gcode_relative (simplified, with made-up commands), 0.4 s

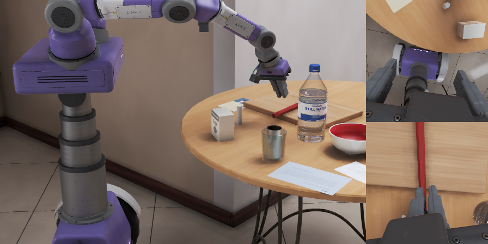R 687 -31 812, 37 28 -89, 79 -60 13, 9. L 429 -3 1036, 0 0 -100, 0 -100 0, 94. Camera 357 -1879 1388, 0 94 -34, 100 -1 -2

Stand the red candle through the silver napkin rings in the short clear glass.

T1 G91 G1 X15.5 Y21.4 Z-20.6 A12.7 B-3.9 C-4.4 S41.7
